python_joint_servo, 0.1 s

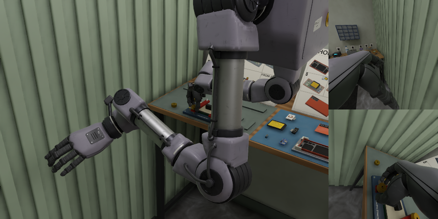R joints -3 2 86 -22 -54 41, 453 -337 912, -1 0 -100, 85 -53 0, 37, tips 15 21 124, 23 73 125, 5 73 125, -11 40 66, -27 37 59. L joints -17 15 126 140 76 -78, 413 365 1063, 59 17 -79, -6 -96 -26, 96, tips 15 12 123, 26 -105 124, 5 -106 125, -16 -106 122, -40 -102 103. Torso joints 671. Base. Camera -290 846 1630, 54 -70 -47, -79 -61 -1
right.servo_j([-0.052, 0.032, 1.506, -0.381, -0.935, 0.717])
right.gripper.move(0.037)
right.move_thumb(0.015, 0.021, 0.124)
right.move_index(0.023, 0.073, 0.125)
right.move_middle(0.005, 0.073, 0.125)
right.move_ring(-0.011, 0.040, 0.066)
right.move_little(-0.027, 0.037, 0.059)
left.servo_j([-0.303, 0.258, 2.191, 2.451, 1.333, -1.369])
left.gripper.move(0.096)
left.move_thumb(0.015, 0.012, 0.123)
left.move_index(0.026, -0.105, 0.124)
left.move_middle(0.005, -0.106, 0.125)
left.move_ring(-0.016, -0.106, 0.122)
left.move_little(-0.040, -0.102, 0.103)
torso.move(0.671)
base.move(0.000, 0.000, 0.000)

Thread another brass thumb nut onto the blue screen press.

right.servo_j([-0.088, 0.120, 1.587, -0.051, -0.866, 0.283])
right.move_ring(-0.012, 0.040, 0.066)
right.move_little(-0.027, 0.038, 0.059)
left.servo_j([-0.303, 0.256, 2.190, 2.448, 1.332, -1.369])
